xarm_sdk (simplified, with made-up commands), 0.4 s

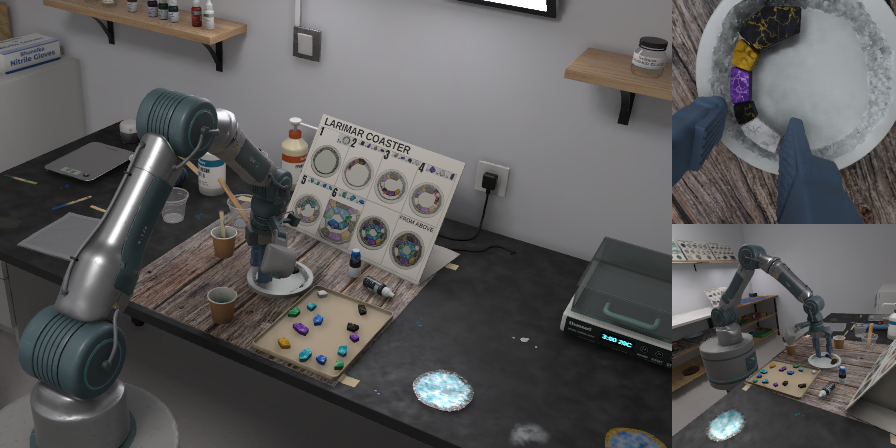R 612 -130 21, 6 5 -100, -82 -56 -8, 45. Base. Camera -878 -606 1034, 85 18 -49, 24 -97 5
arm.set_servo_cartesian([612.2, -130.3, 20.8, -175.4, 0.4, -55.6])
arm.set_gripper_position(427)
base.move(0.0, 0.0, 0.0)

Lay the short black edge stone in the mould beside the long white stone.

arm.set_servo_cartesian([608.1, -137.8, 36.4, -176.1, 0.2, -57.1])
arm.set_gripper_position(336)
base.move(0.0, 0.1, 0.0)
